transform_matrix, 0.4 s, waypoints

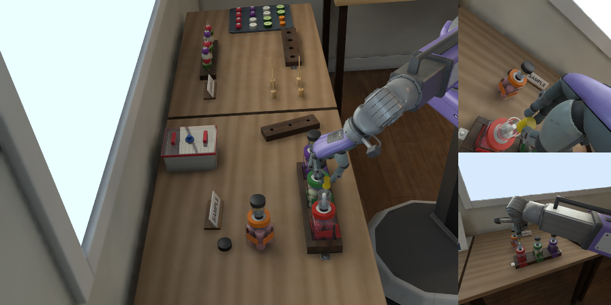R 663 254 218, -1 0 -100, 85 -53 -1, 11, tips 15 34 121, 24 60 122, 6 60 123, -8 29 64, -17 31 56. Base. Camera 1130 1054 1071, -21 -74 -64, -93 34 -9
matrix: 0.532 0.847 -0.007 0.663 0.847 -0.532 0.000 0.254 -0.004 -0.005 -1.000 0.218; gripper: 0.011; thumb: 0.015 0.034 0.121; index: 0.024 0.060 0.122; middle: 0.006 0.060 0.123; ring: -0.008 0.029 0.064; little: -0.017 0.031 0.056
base: 0.000 0.000 0.000

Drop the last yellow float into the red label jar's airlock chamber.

matrix: 0.485 0.874 -0.002 0.669 0.874 -0.485 0.007 0.256 0.005 -0.005 -1.000 0.206; gripper: 0.000; thumb: 0.017 0.045 0.117; index: 0.023 0.055 0.121; middle: 0.006 0.056 0.120; little: -0.016 0.031 0.058
